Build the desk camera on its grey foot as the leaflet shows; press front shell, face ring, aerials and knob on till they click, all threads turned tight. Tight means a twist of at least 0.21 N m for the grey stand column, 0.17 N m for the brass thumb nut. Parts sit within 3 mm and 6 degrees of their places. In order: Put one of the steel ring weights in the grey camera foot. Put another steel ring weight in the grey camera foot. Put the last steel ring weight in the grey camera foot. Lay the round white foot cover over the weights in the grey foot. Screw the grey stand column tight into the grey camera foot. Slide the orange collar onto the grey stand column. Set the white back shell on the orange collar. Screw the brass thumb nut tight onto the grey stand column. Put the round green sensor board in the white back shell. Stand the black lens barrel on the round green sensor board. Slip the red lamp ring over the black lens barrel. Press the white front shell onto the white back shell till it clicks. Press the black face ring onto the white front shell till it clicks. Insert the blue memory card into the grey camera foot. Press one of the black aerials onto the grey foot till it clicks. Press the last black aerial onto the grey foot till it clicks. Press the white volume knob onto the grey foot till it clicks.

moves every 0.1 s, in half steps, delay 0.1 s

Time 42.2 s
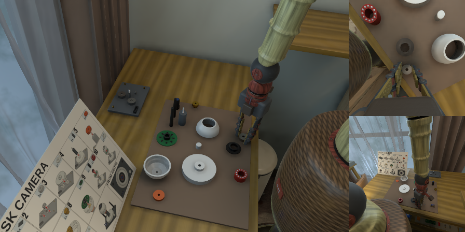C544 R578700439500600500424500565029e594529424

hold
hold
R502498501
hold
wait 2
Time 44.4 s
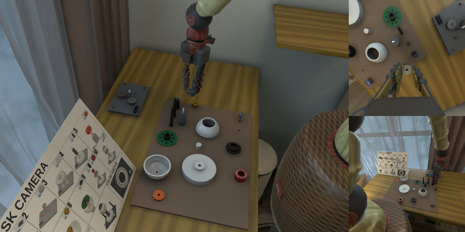C544 R522681481501600499424502565029e578534433

R400500538
R398502535
R398504529
R397508524
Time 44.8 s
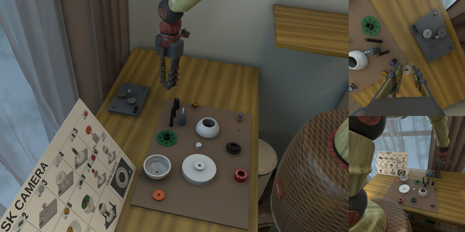C544 R501683488501600499424502565029e567546437

R398514520
R401522517
R416532509
R437538502
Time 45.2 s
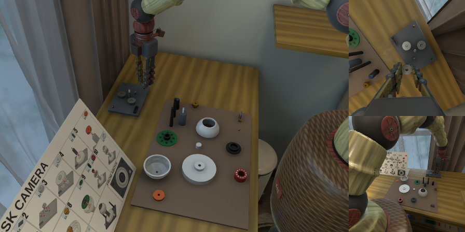C544 R481689492502600499424502565029e555563440

R466536501
R490528499
R502514499
hold
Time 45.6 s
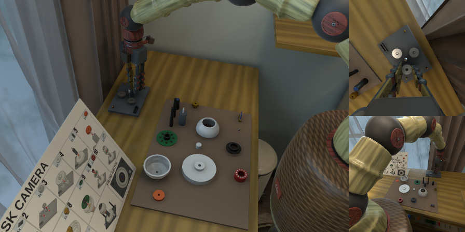C544 R478695492501600500424501565029e552570441

hold
hold
R502498499
R503500497
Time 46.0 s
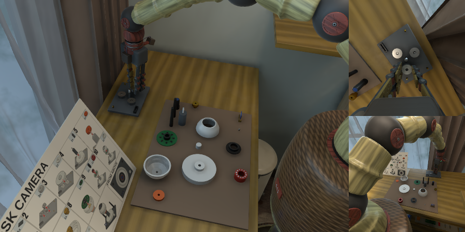C544 R478695492500600500424501565029e552570441

R504502495
R504504495
R503504497
R502506499
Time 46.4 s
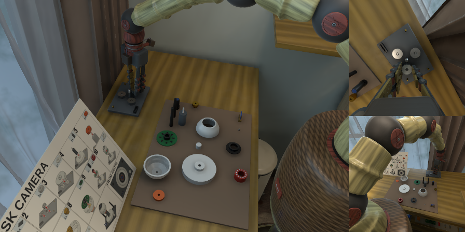C544 R478697491500600500424500565029e552571441

R502506499
R502506499
R502504499
R502504499
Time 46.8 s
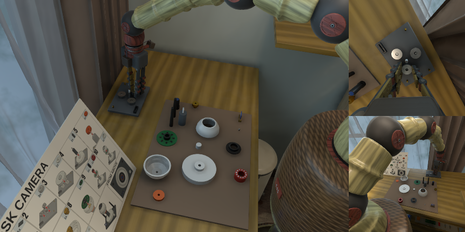C544 R478699492500600500424501565029e552572441

R502504499
hold
hold
R503500497500500500512
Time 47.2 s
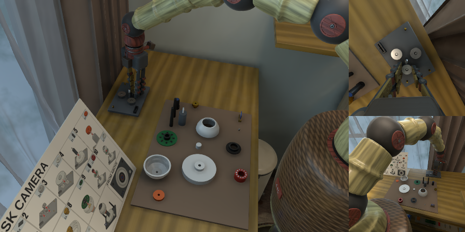C544 R478699492500600500424500565029e552573441

R502498499
hold
R502496499
R501494496
hold
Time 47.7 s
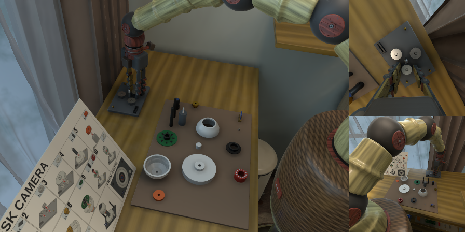C544 R478699492500600500424500565041e552573441

hold
hold
R502478499
R506458495502500501505
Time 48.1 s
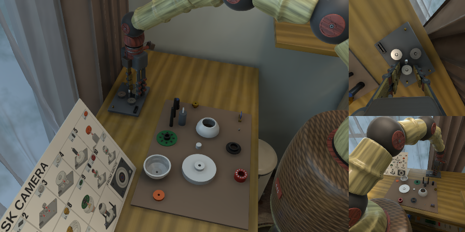C544 R478699492500600499424501565041e552572441

R513436483
R525428464500502500500
R537426444
R547434430
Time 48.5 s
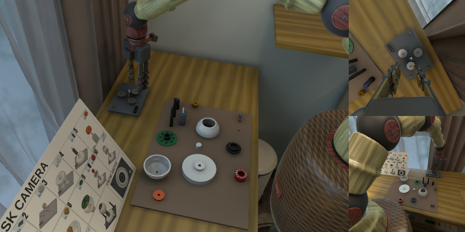C544 R482685485499600501424499565045e556557436

R554444422
R555452418
R558460415
R559466411
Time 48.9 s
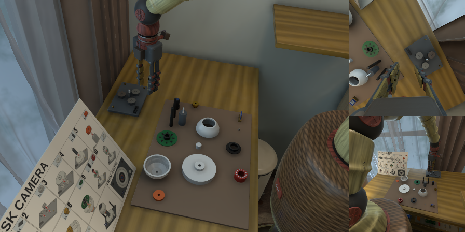C544 R493675469499600501424499565046e565539426

R562474410
R562480410
R562486410
R560490407
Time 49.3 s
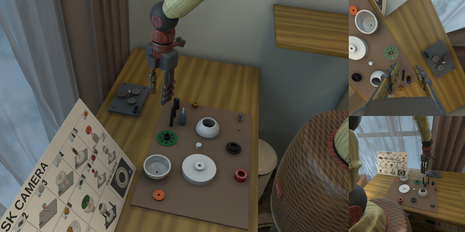C544 R507671448499600501424499565046e573528415

R562496408498502499500
R562500410
R562506410
R562512410
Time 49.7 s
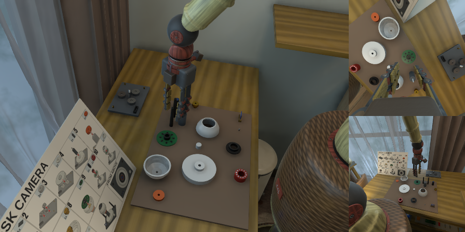C544 R520672429499600501425499566046e580521405

R561520412
R559526413
R556534416
R554542422
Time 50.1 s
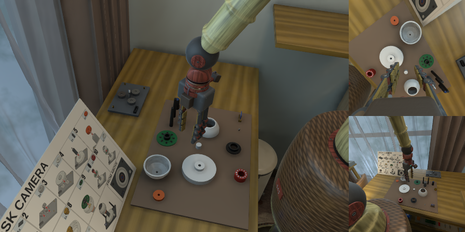C544 R531679411499600501425499566046e584519397

R546548436
R534552454
R519546476
R506534493498502499500
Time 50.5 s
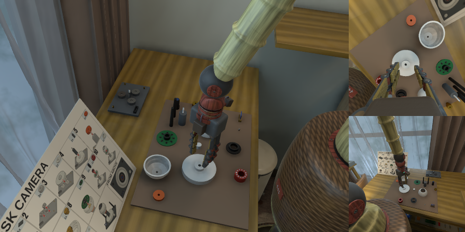C544 R537688402500600501425499566046e580523394

R501516502
R501504502
hold
hold
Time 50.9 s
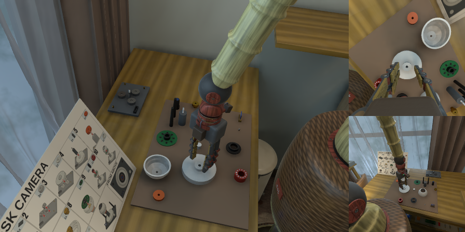C544 R537691403500600500425500567046e578525394

R502508501
R502522501
R502526501
R502518501
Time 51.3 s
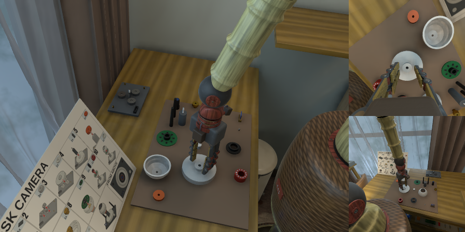C544 R537695403500600500426500567046e575528395

R504510501
hold
hold
R502496501500500500470
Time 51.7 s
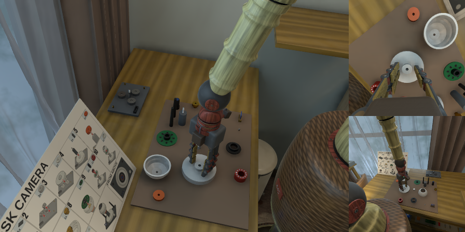C544 R537696403500600500426500567046e574529395

hold
hold
hold
hold
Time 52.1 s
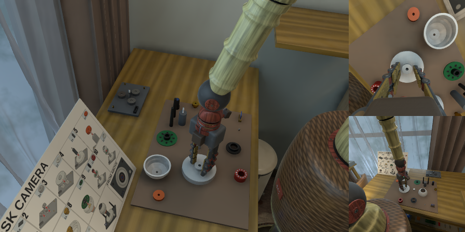C544 R537696403500600500426500567033e574529395

hold
hold
hold
hold
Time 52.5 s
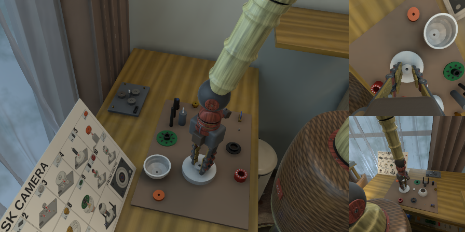C544 R537696403500600500426500567029e574529395

hold
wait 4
R501476502
R497454503
R478436512
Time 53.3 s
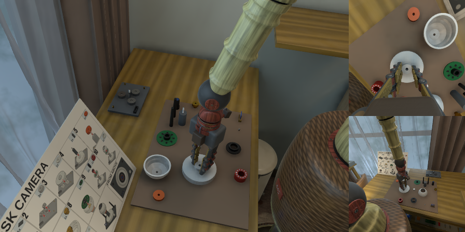C544 R537692403500600500426500567029e577526395

R458432523
R434434541
R420446552500498500500
R415458563
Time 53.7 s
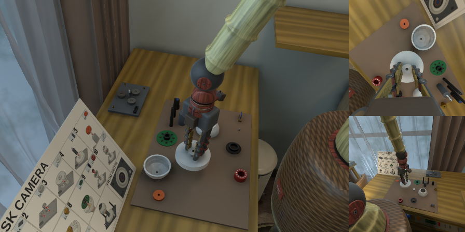C544 R524679411500600500425500566029e579522397

R413464569
R418470574
R421474577
R425480580
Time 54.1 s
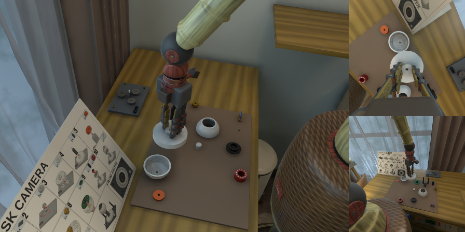C544 R507674426500600499425501566029e573525404

R428482583
R431486588
R434488591502498501500
R440494593
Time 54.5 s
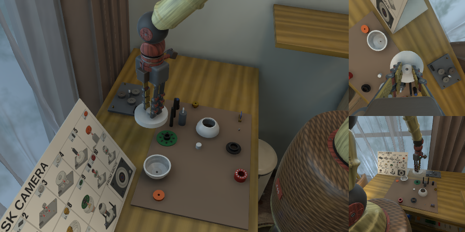C544 R491671444501600499425501566029e565533413

R443496596
R449500598
R453502599
R458510600
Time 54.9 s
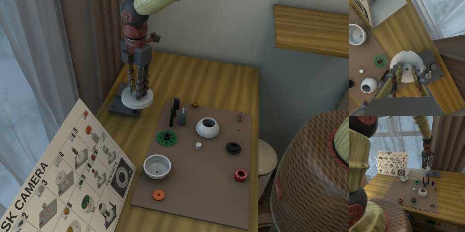C544 R480672465501600499424501565029e558545424

R463516600
R473528586
R482534568
R493536538
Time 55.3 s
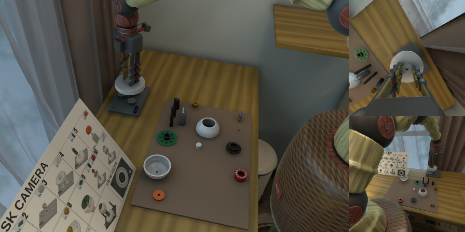C544 R473678484501600499424501565029e553559435

R501530511
R503518497501498502500
hold
hold
